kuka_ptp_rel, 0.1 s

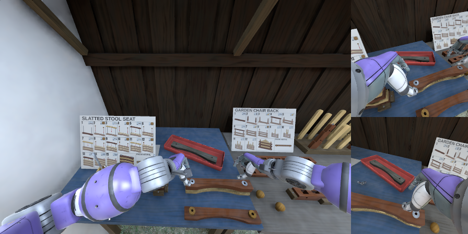R joints 70 77 -93 113 43 -27 75, 423 -268 955, 4 39 -92, 99 -11 0, 28, tips 15 17 124, 15 77 126, 6 44 74, -10 40 66. L joints 45 31 -62 127 19 -78 84, 371 -37 1001, -1 -45 -89, -100 1 1, 37, tips 15 -11 124, 15 -82 125, 6 -43 74, -10 -41 66. Torso joints 533. Base. Head 2 33. Camera 100 3 1449, 84 3 -55, 4 -100 0

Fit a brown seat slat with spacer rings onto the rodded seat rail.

R: PTP_REL {A1 0.40, A2 2.92, A3 -1.82, A4 -0.12, A5 8.73, A6 3.81, A7 -10.17}
R: GRIP(28.1)
L: PTP_REL {A1 -1.12, A2 0.06, A3 -0.45, A4 -1.26, A5 -1.23, A6 1.78, A7 -0.11}
L: GRIP(37.1)
